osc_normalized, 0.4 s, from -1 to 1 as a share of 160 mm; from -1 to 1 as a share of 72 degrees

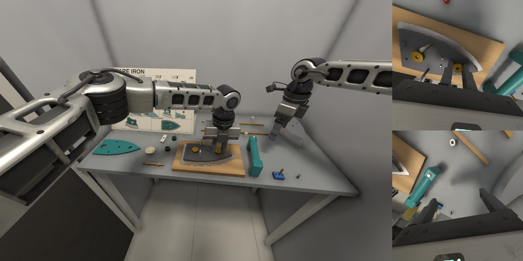R 538 -265 112, 0 1 -100, 76 -65 0, 99. L 477 -45 49, -1 0 -100, 5 -100 0, 22. Base. Camera 126 8 411, 79 7 -61, 9 -100 0

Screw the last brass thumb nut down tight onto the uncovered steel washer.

[0.000, 0.000, 0.000, 0.000, 0.000, 0.000, -0.81, -0.001, 0.000, 0.000, -0.002, -0.002, -0.662, 0.66, 0.000, 0.000, 0.000]
